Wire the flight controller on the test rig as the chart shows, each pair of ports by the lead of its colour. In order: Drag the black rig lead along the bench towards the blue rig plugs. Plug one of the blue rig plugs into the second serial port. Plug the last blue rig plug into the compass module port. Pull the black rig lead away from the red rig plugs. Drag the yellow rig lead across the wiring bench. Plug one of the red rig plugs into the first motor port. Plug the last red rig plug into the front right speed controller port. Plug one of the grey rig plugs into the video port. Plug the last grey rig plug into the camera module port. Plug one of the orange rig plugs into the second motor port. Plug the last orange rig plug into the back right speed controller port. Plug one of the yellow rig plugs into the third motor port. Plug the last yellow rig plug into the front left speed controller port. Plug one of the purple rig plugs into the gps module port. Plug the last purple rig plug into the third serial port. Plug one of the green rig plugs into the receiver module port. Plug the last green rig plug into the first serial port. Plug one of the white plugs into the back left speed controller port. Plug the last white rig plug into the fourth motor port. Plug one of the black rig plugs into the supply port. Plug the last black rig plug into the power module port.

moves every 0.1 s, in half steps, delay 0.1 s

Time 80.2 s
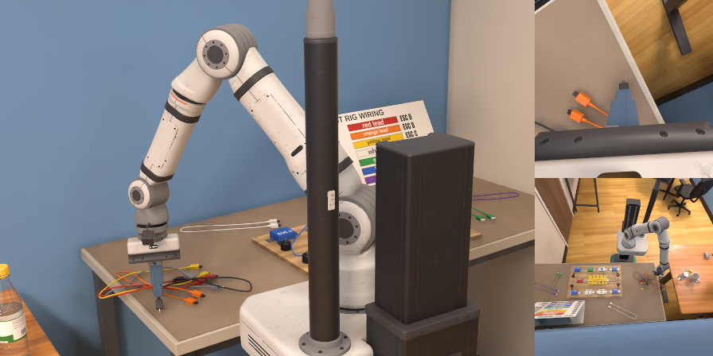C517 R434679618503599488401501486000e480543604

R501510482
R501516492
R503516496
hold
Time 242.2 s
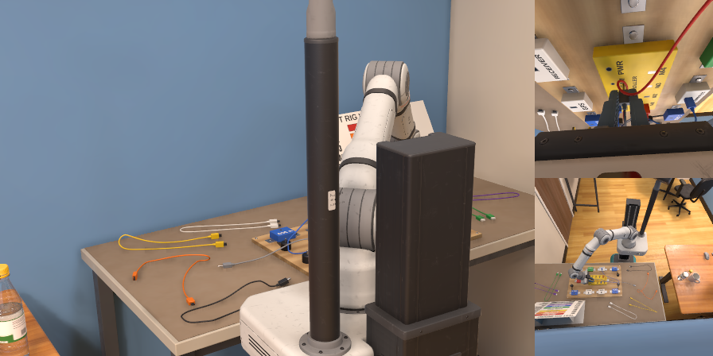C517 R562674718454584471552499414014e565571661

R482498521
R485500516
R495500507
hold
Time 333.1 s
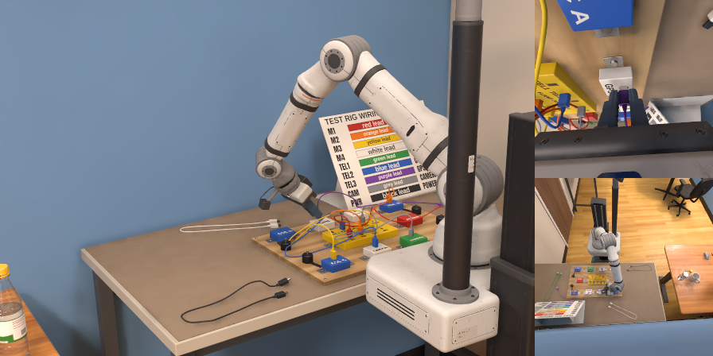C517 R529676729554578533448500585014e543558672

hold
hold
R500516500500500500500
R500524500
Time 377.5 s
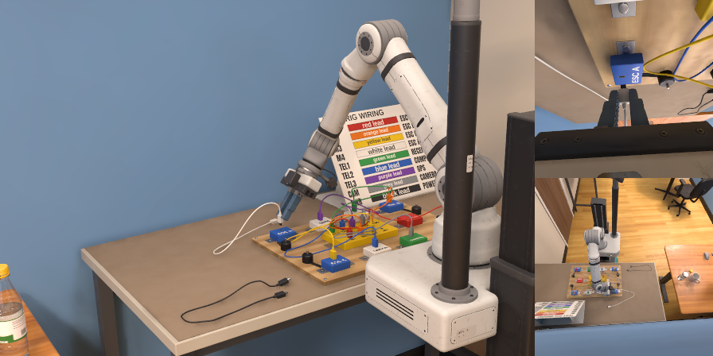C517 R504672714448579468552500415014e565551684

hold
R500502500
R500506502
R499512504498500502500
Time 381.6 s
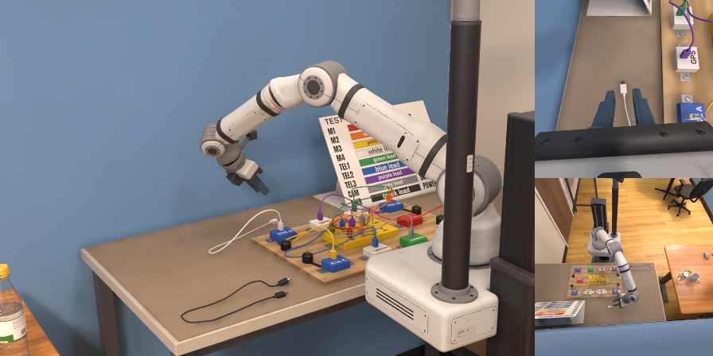C517 R491664742554572544563501422024e531572672

R510576516523496473500
R514558514512498486500
R511532510505498495500
hold
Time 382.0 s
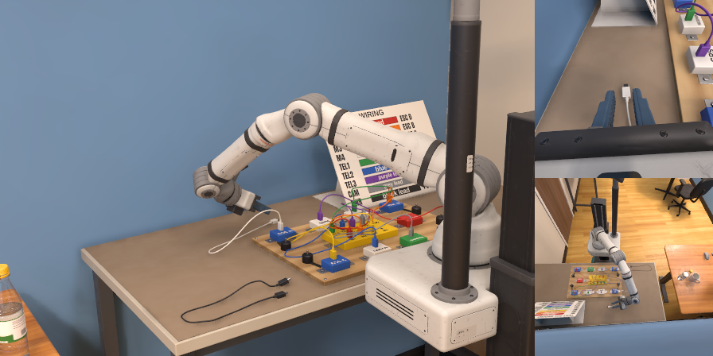C517 R493678745564555554565500424024e522592673

hold
hold
R513512504500502500500
R525522510
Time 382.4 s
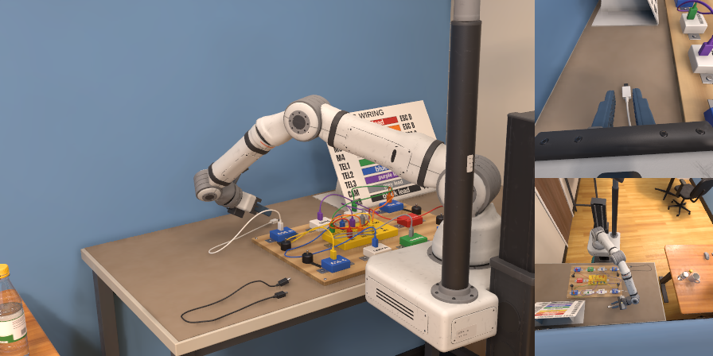C517 R493679745564554555565500424024e521593673

R528530515
R522530516
R513526510
R507518505
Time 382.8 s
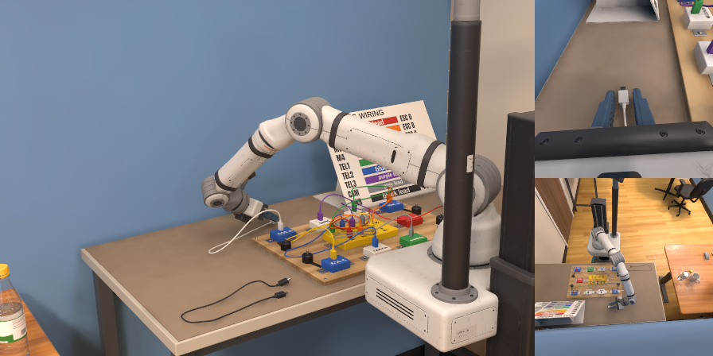C517 R499685748564554554564500424024e522594676

R502508502
hold
R500500500
hold
R502500500500500500476
hold
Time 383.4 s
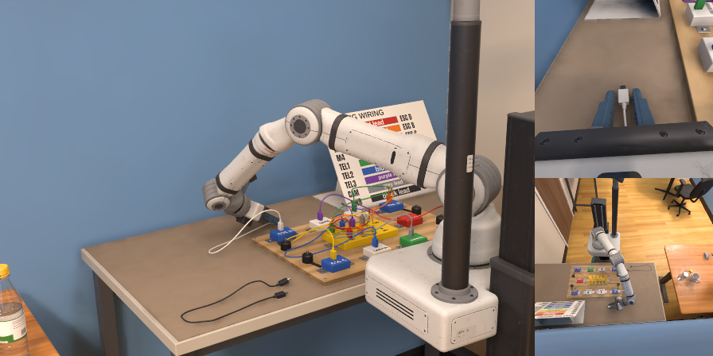C517 R499686749564554554564500424024e522596676

hold
R500500500
hold
hold
R500470498500500502500
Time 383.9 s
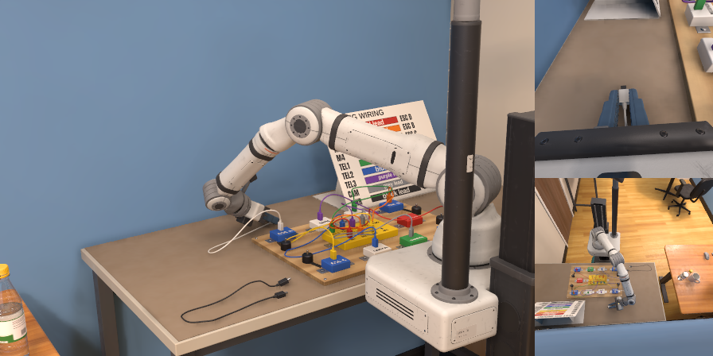C517 R499686749564554554564500423014e523596676

R505438497497500504500
R511408494490502513500
R522400491483504519500
R533396485475504528500
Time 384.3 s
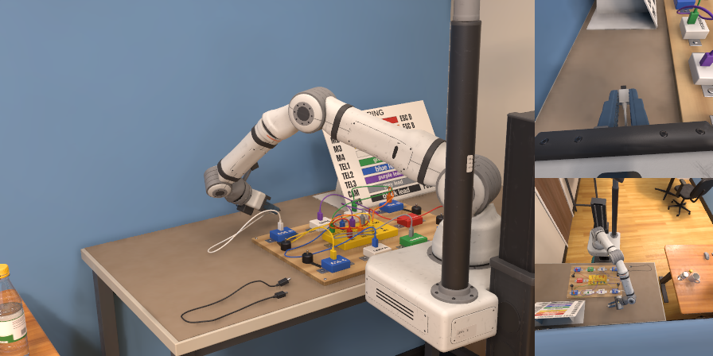C517 R500676748562558552564500423014e526585675

R547400475473504532500
R564414466470504536500
R580432458468506537500
R593456452467506541500
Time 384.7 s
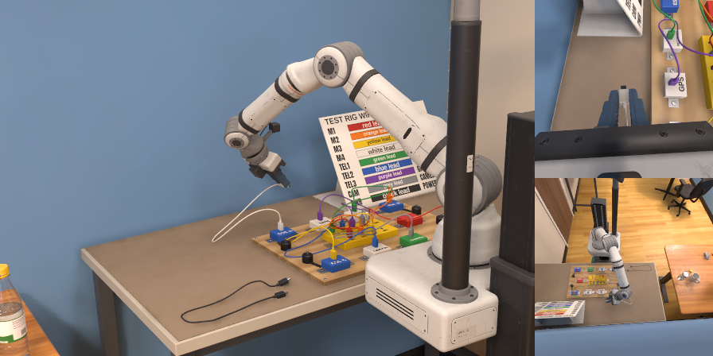C517 R509656744548579538562500422014e542558672

R600474447467506543500
R602488446464506545500
R600496447467504543500
R593502452469504542500
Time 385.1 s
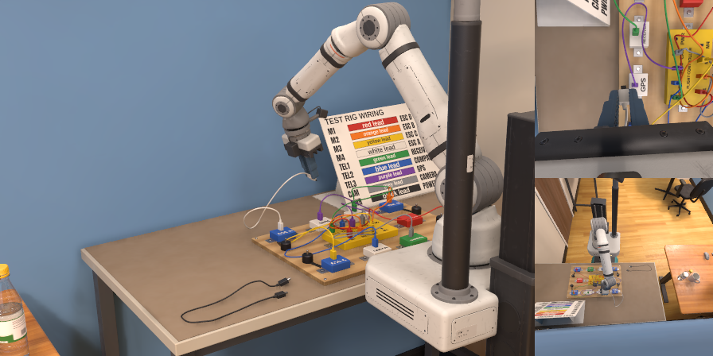C517 R528649733522596516559500419014e566538666

R587502453472504538500
R580504456472504534500
R578506458474504534500
R580512458476504535500
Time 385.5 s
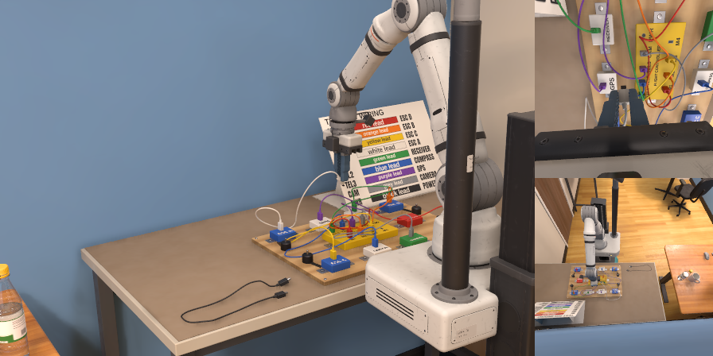C517 R547649724494600496556500417014e584530661

R580518458478502533500
R575536460478502533500
R569554465479502531500
R551572474481502527500
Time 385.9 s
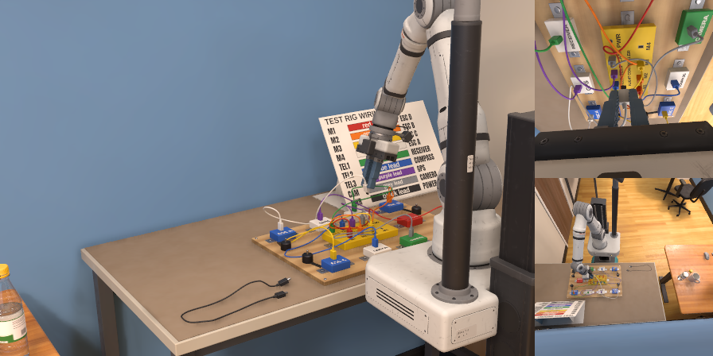C517 R563653715470594482554501416014e595529663

R531578485484502524500
R513572492490502515500
R507558497495500507500
R502534498
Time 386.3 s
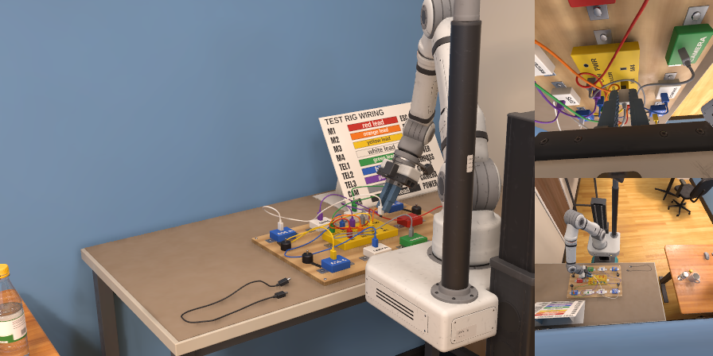C517 R571668711454584472552500414014e601538679

hold
R500500500
hold
hold
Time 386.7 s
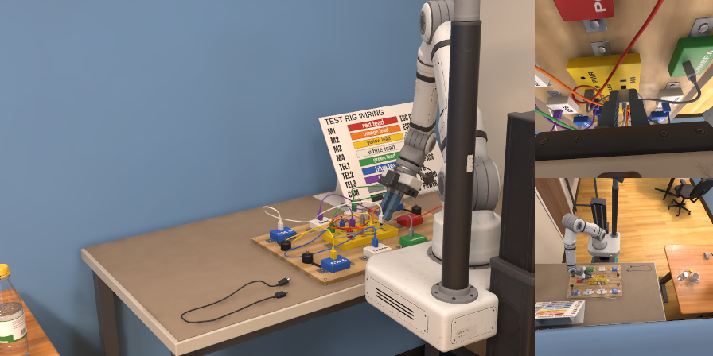C517 R571673711454584471552500415014e601541683

hold
R500504500498502502500
R502508502
R502512502
R502512500
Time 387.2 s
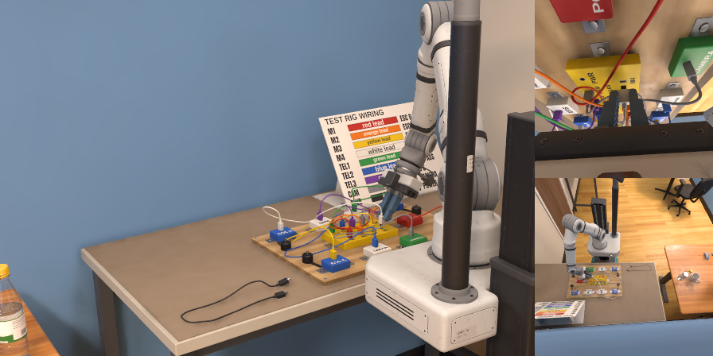C517 R572673711453583471552499414014e601541684

R500516500
R500520500
R500524500
R500526500
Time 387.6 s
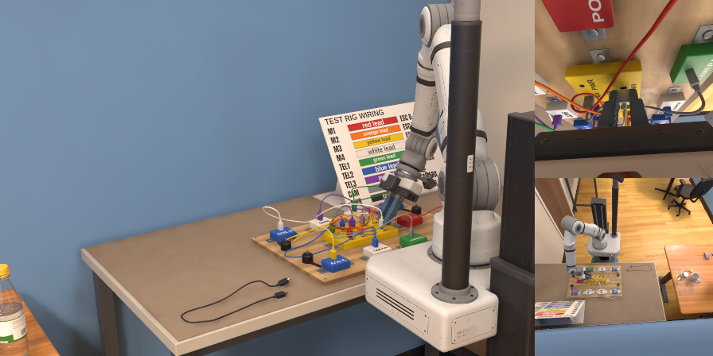C517 R572676711453583471552499414014e601543687

R500520500
R500518500
R500510500
R498500500
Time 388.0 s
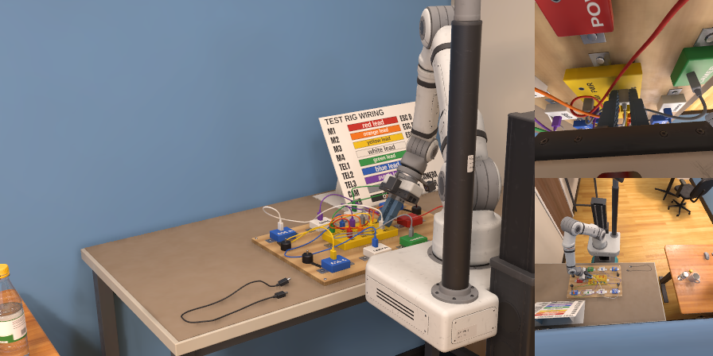C517 R572677711451582470552500414014e602544688

R500498500
hold
hold
R500498500
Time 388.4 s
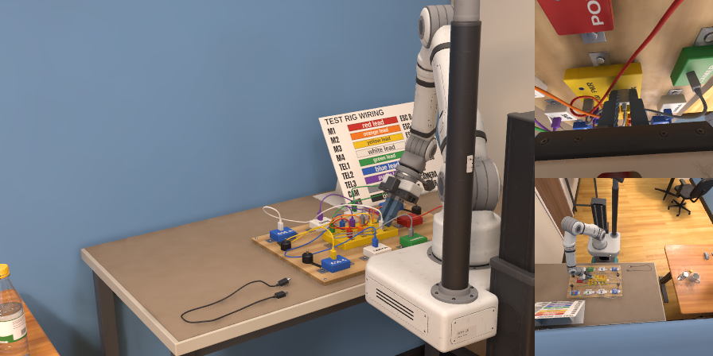C517 R572677711453583471552499414014e601544687

R500498500500500500510
hold
hold
hold
hold
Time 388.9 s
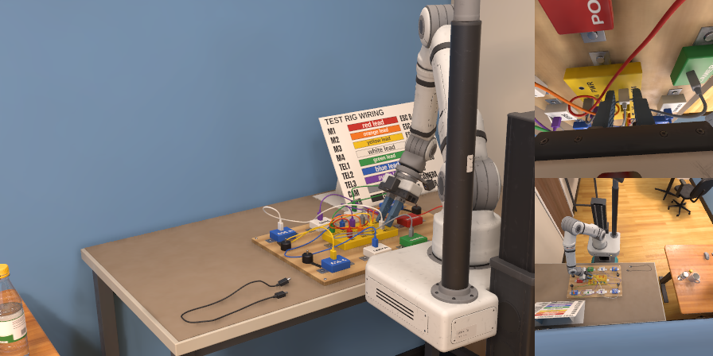C517 R572677711453583471552499414024e601543687

hold
R506470503498500500500
R508438501496498497500
R503408494489494492500
R487400480478490486500
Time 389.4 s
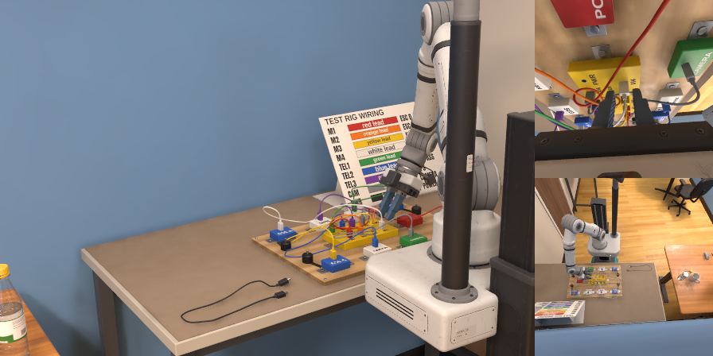C517 R573671712454583470552498414024e601540683

R460410459471486477500
R433432438470482471500
R415456425472482463500
R412474421475482457500
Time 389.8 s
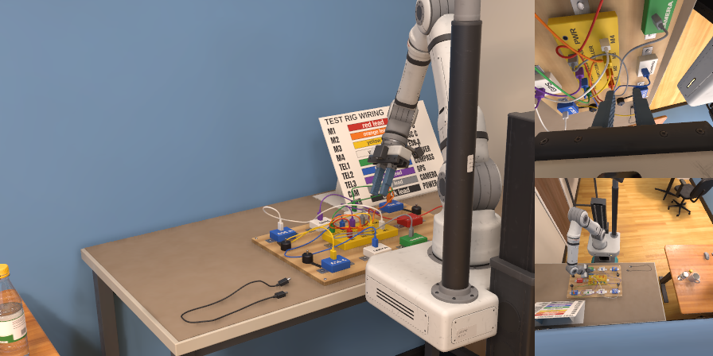C517 R565653704469582452558476422024e595534672

R412486421481482452500
R414492421488482447500
R413496423497482443500
R415498425507480442500
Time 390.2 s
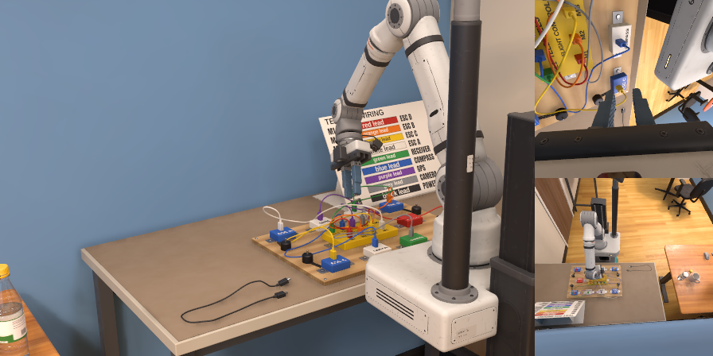C517 R547649688504579439554447434024e578535667

R417500426515482444500
R419500426525482445500
R418502428533482449500
R418502430540482454500
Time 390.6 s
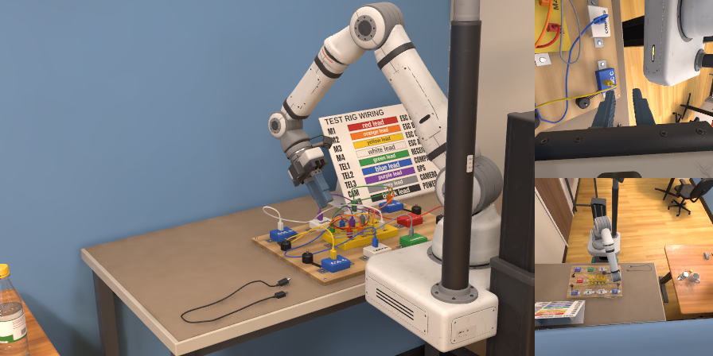C517 R529649673544575450537434435024e557540660

R420506430545484461500
R422512431550484468500
R422524431555484472500
R422534431558482479500
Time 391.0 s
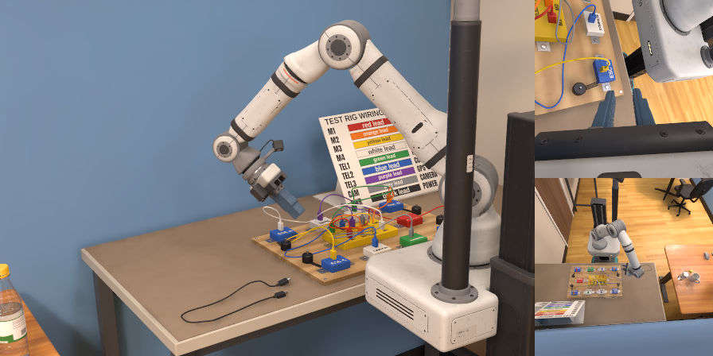C517 R512650658571568480528447420024e538549646

R429554436557482487500
R440572446556482493500
R461584463549486498500
R479586478540488500500
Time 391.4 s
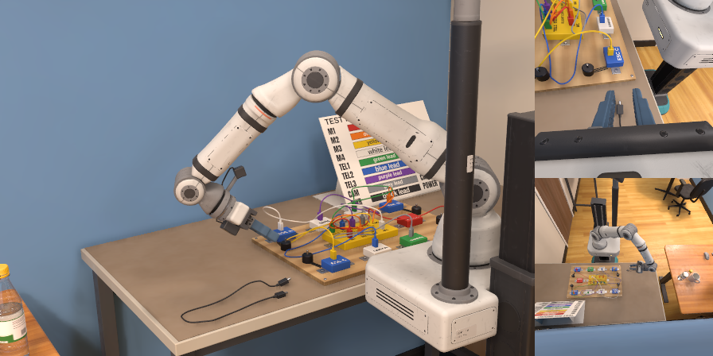C517 R498661645579560517535479409024e522563629

R499576494528492503500
R508560501516494503500
R510534504
hold
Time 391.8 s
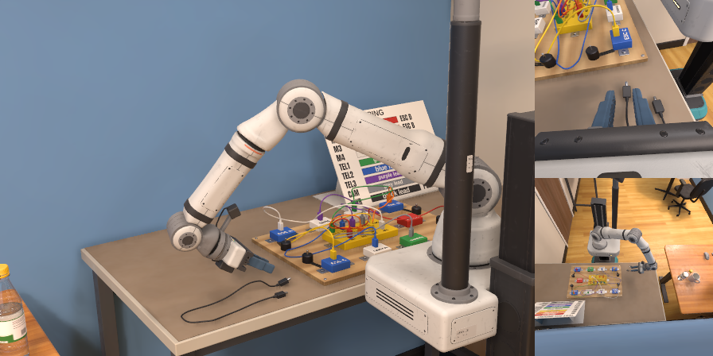C517 R496676642577554535541500409024e515575622

hold
hold
R500500500
R502502500500502500500
R514512502500506502500
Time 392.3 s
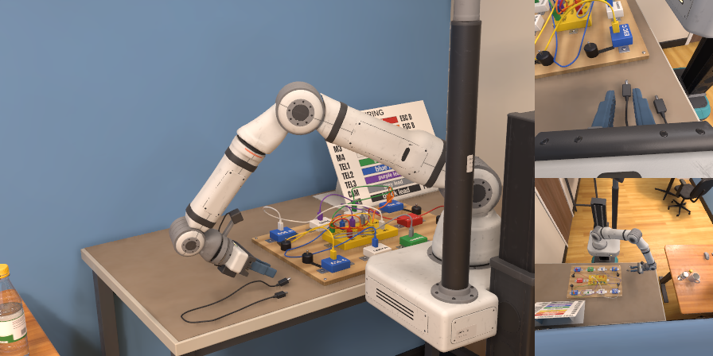C517 R497678642576554535541500409024e514576622

R525522506500510502500
R531530509
R525532508
R515526507
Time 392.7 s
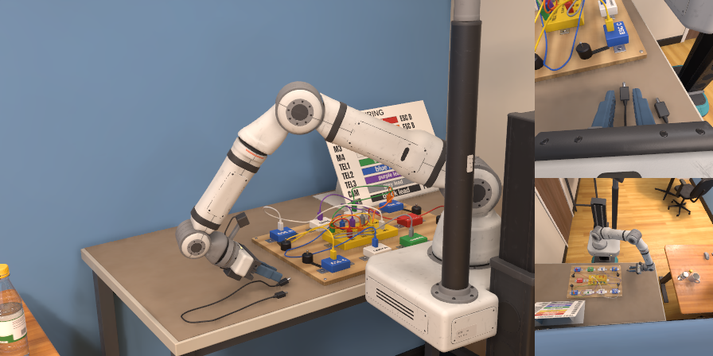C517 R501682643578555531537500407024e514576624

R508518503
hold
R502502500
hold
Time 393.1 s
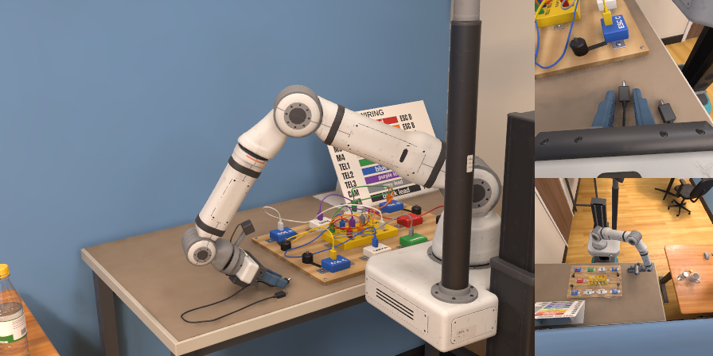C517 R503686644578555531537500407024e513578625

hold
R500500500500502500476
hold
R500500500500500500500
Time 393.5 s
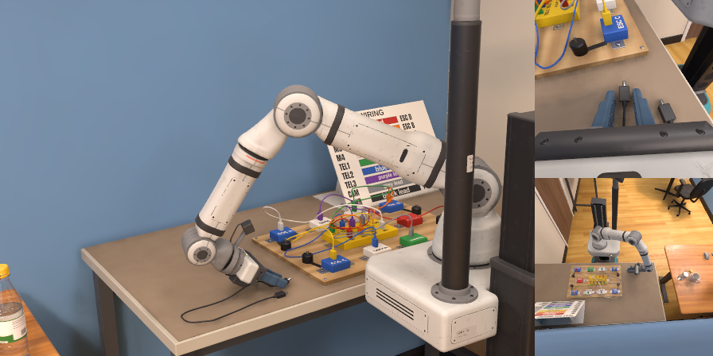C517 R503686644578555530536500407024e513578625

hold
hold
hold
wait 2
R504468503496502499500
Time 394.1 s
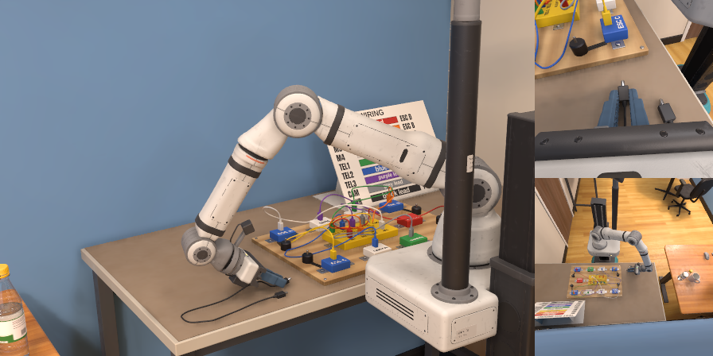C517 R503686644578555531537500407014e513578625

R505432505490504498500
R514404514474512498500
R520396524458518497500
R532396540445522501500
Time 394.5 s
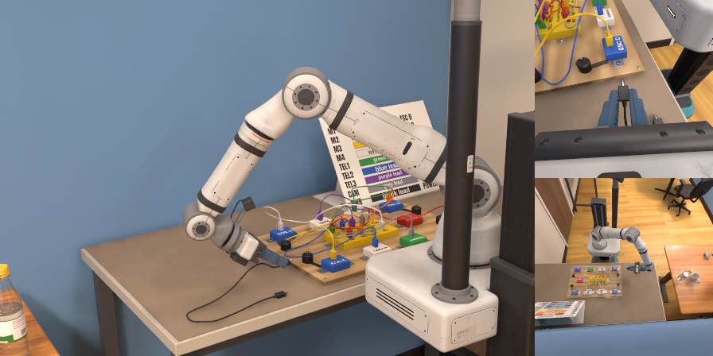C517 R505672646580557519531488406014e518569628

R543406549440524506500
R551424561439524512500
R554444568440522519500
R557464572445522526500
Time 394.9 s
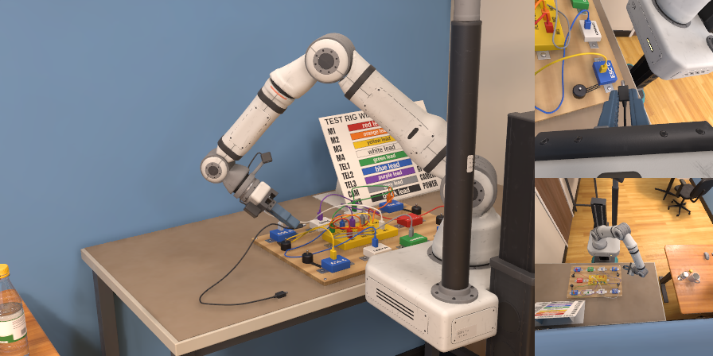C517 R513654657575563480519451415014e532554644

R559476574448522532500
R561486575453522541500
R561492575458520546500
R559496574463520551500
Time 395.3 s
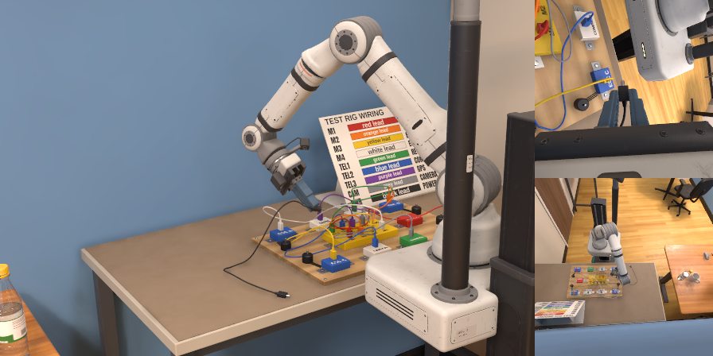C517 R526649672552566446523429434014e548547661

R559498574471520554500
R560500577479522557500
R561500575486522561500
R560500577494522562500
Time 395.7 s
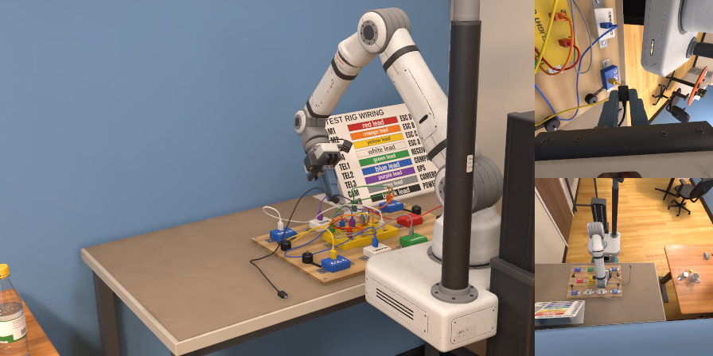C517 R538649688515568428542430443014e565543674

R562500579502522561500
R565502584510522560500
R567506586517524559500
R570512590525524557500
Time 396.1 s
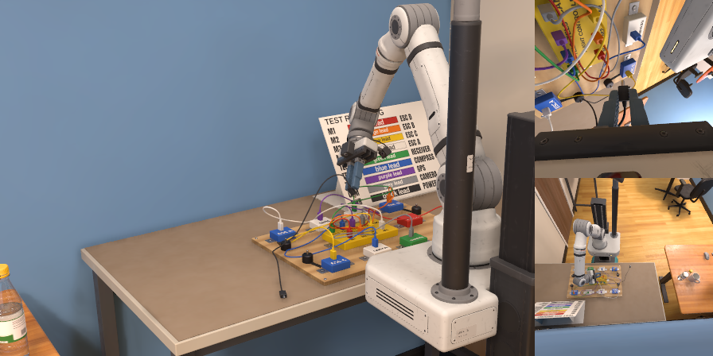C517 R551649705473567431558455432014e584542682

R570522590530524550500
R559544574532520540500
R542564555529518531500
R521572530521512520500
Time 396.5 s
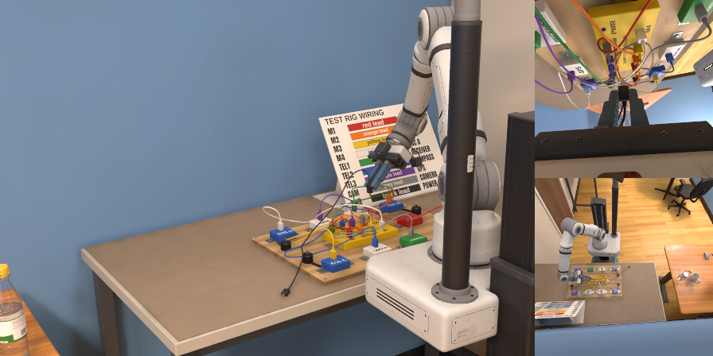C517 R565656722441565452555490417014e600545688

R508562513513506510500
R500538502
hold
hold
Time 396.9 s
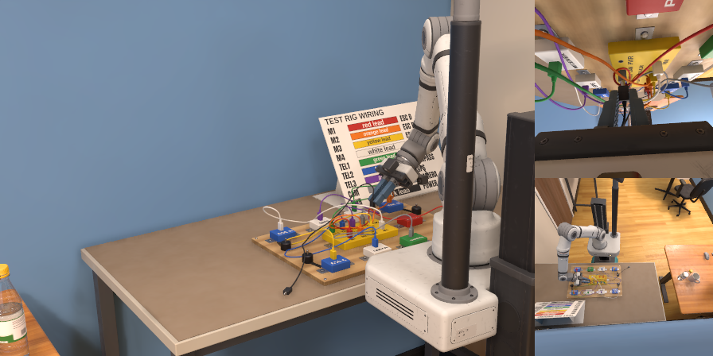C517 R567666725435564460552500415014e605551695

hold
R500500500
hold
R500502500
R500514502
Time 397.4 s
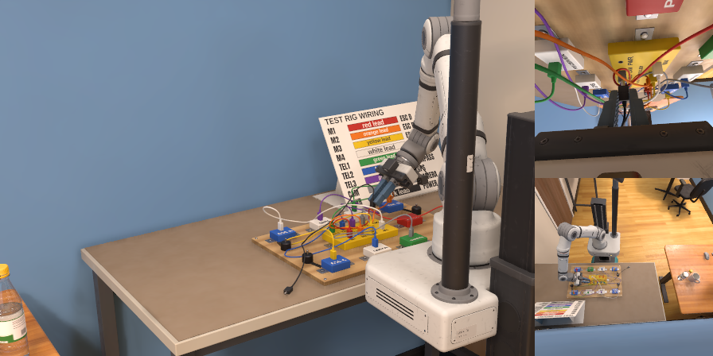C517 R567666725435564460552500415014e604551695

R498526502498502498500
R498530502
R500526500
R502518500
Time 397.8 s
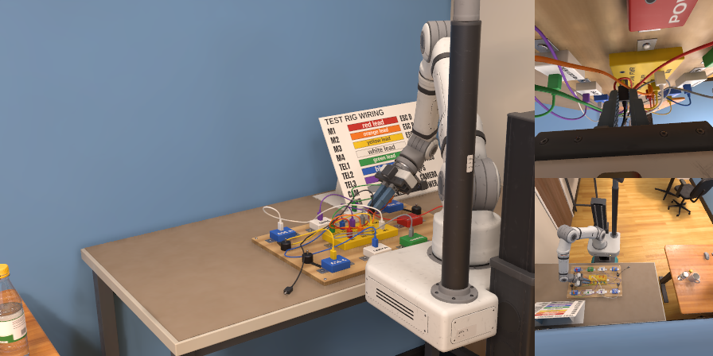C517 R567671725435565460551499414014e604554698

R500510500
R500504500
hold
hold
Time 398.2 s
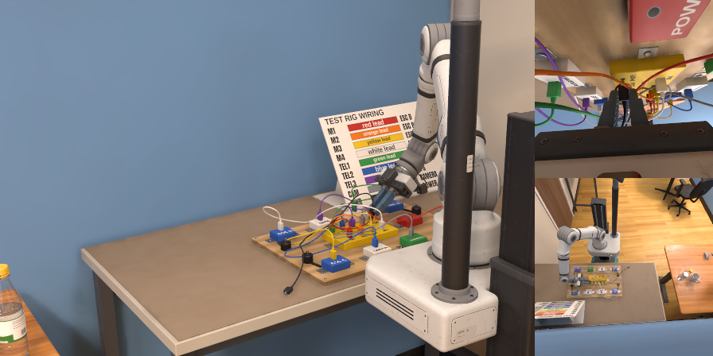C517 R567673725435565460551499414014e604555699

hold
R500502500500498500500
R500506500
R500514500
R500522500
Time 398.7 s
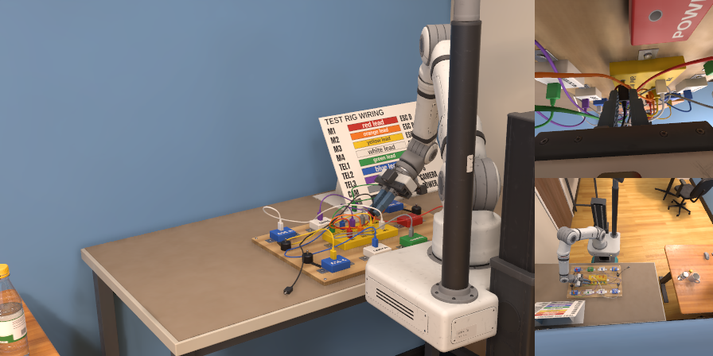C517 R567674725435565459552499415014e604556700

R500526500
R500528500
R500524500
R500520500
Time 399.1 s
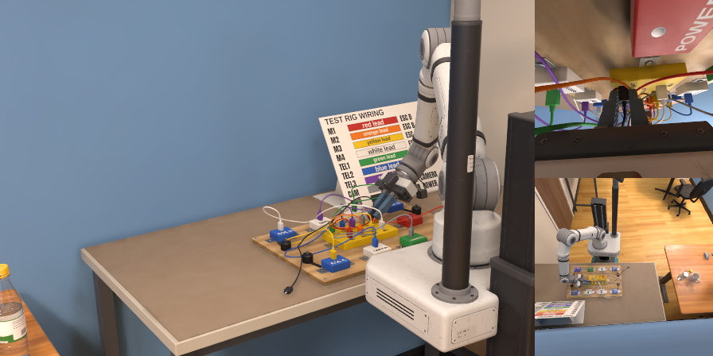C517 R567676725434563459552499415014e605558702

R500510500
R500500500
R500498500
hold
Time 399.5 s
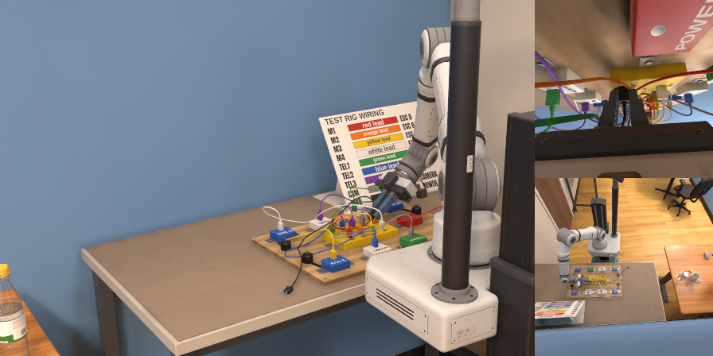C517 R567676725435564459552499415014e604558701

hold
hold
R500498500500500500510
hold
hold
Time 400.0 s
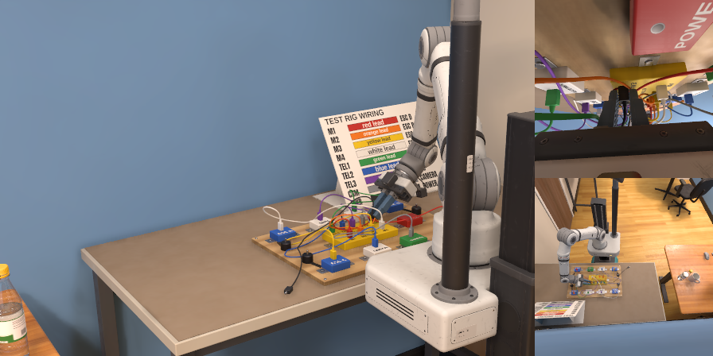C517 R567676725435565460552499415019e604557701

hold
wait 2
R515472507498502500500
R528442513492506497500
R529412509482514489500
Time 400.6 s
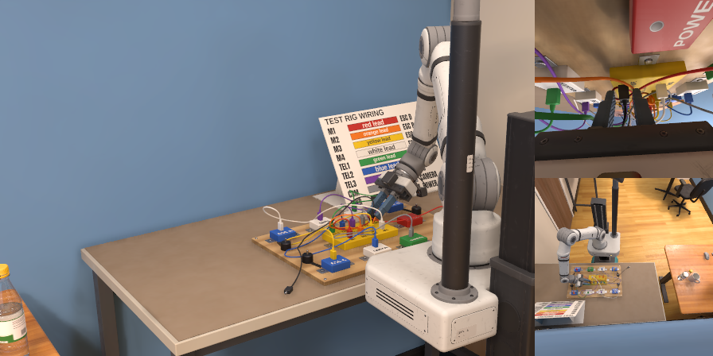C517 R567674726435565459552498414024e605556700

R515400494469522481500
R486410463457526475500
R460432435452530472500
R440458419450532470500
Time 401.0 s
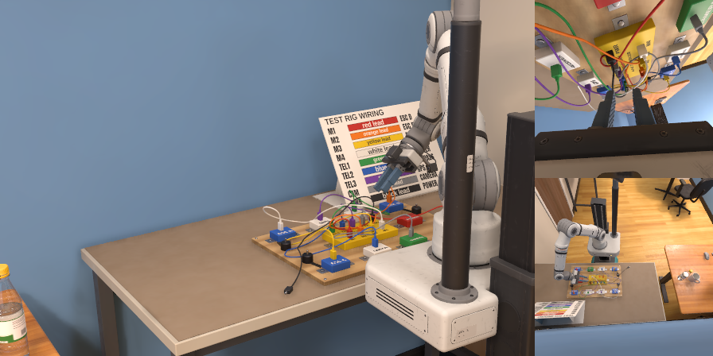C517 R570656724437564456538475411024e606546690

R437474417453532468500
R439486417453530466500
R440492419453530464500
R441498424453530462500
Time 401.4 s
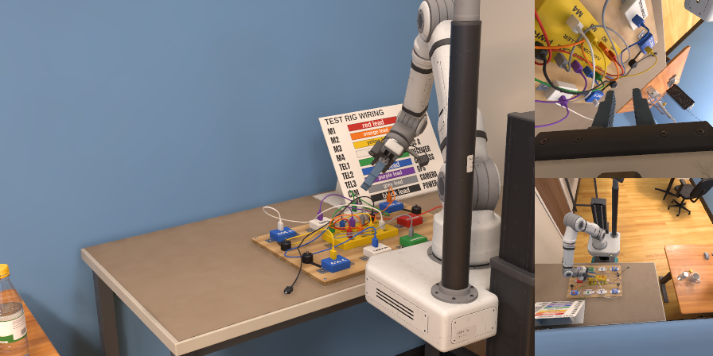C517 R558649708440561448508440420024e598539681

R443498426454530460500
R445498426456530458500
R445500426456530458500
R445500428458530457500
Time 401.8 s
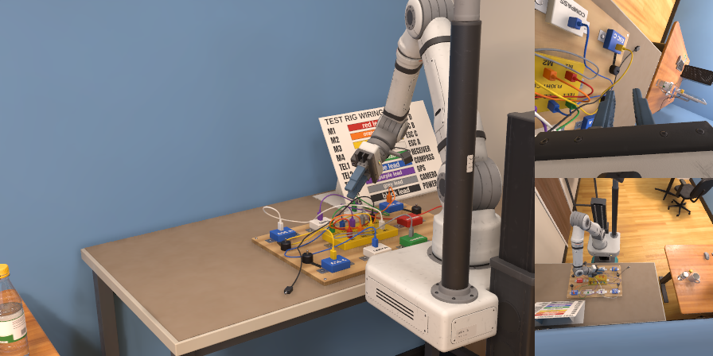C517 R546649692445559441473421445024e591536675

R446500431459528455500
R447502429461528455500
R445504426463528453500
R443508426463528451500
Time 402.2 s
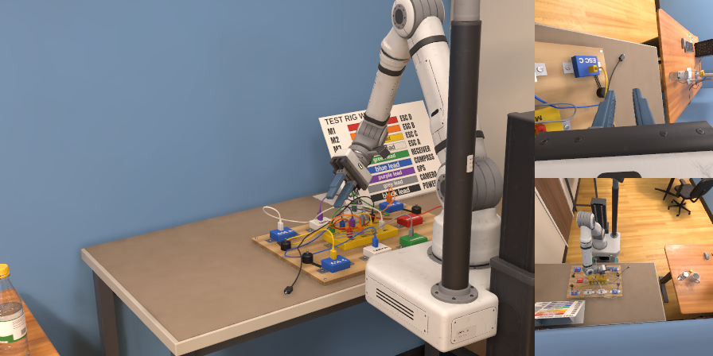C517 R534649677451557434440423478024e583535671

R443512426463528451500
R443522426466528450500
R443532426468526448500
R443552428470526449500
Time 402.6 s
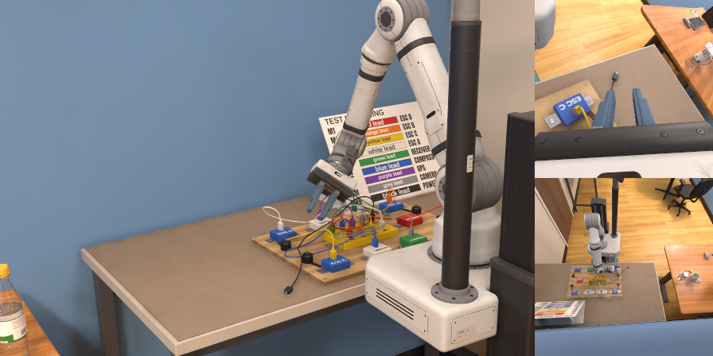C517 R522652661457556429415448510024e573536667

R448570433470526449500
R458584445475524453500
R469586456480520460500
R479576468488514474500
